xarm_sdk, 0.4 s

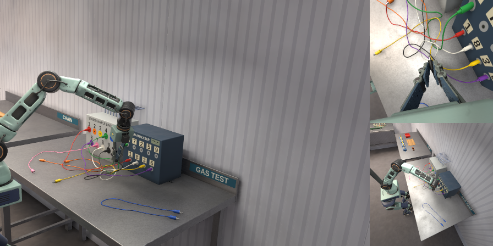R 531 -185 137, 8 35 -93, 98 -20 1, 12. Base. Camera -485 -1447 741, 75 62 -24, 65 -76 8
arm.set_servo_cartesian([530.8, -185.1, 136.6, 179.5, -21.2, 78.4])
arm.set_gripper_position(74)
base.move(0.0, 0.0, 0.0)

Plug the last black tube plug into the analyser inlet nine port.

arm.set_servo_cartesian([555.5, -242.1, 152.7, 179.4, -22.1, 39.3])
arm.set_gripper_position(1)
base.move(0.2, 0.0, 0.0)
